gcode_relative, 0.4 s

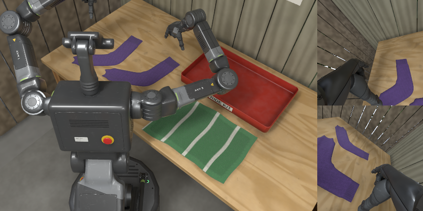R 521 -320 939, 0 0 -100, 72 69 0, 72, tips 15 -12 123, 16 105 124, 6 44 74, -10 40 66, -22 39 60. L 548 56 1113, 0 0 -100, -100 0 0, 72, tips 15 12 123, 16 -105 124, 6 -44 74, -10 -40 66, -21 -39 60. Base. Camera -640 -263 1968, 60 1 -80, 2 -100 0

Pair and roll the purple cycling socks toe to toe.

T1 G91 G1 X-0.1 Y0.1 Z-15.1 A0.0 B0.0 C0.0 S49.5
T1 M100 (thumb) 0.2 15.1 1.1
T1 M100 (index) -0.3 -17.1 1.1
T2 G91 G1 X-29.4 Y-9.9 Z-58.3 A0.2 B0.0 C-3.4 S49.5
T2 M100 (thumb) 0.2 -15.1 1.1
T2 M100 (index) 0.1 17.2 1.1
